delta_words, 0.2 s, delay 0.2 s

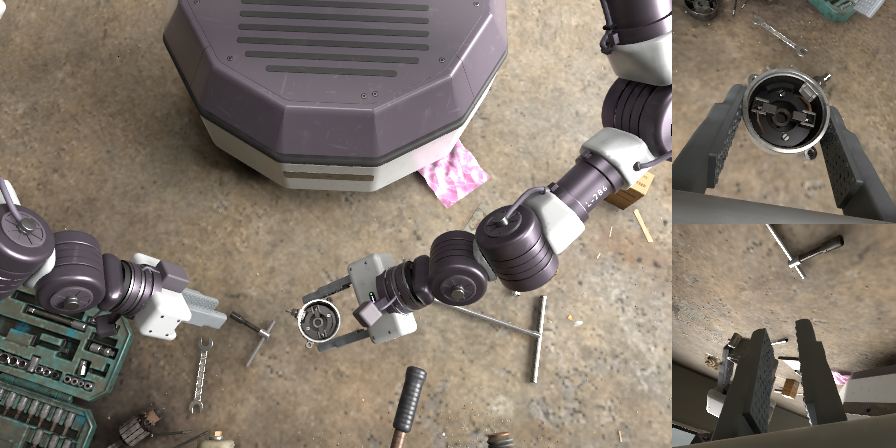R -164 809 123, 59 81 -8, -50 44 75, 20. L -27 822 113, -79 58 -22, -31 -6 95, 59. Camera 943, 0 95 30, 100 0 0

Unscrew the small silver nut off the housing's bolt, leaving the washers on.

R right 13 up 24 away 14 tipaway 8 cw 10 tipright 12 L left 2 up 26 away 9 tipaway 1 ccw 1 tipleft 3 close 9
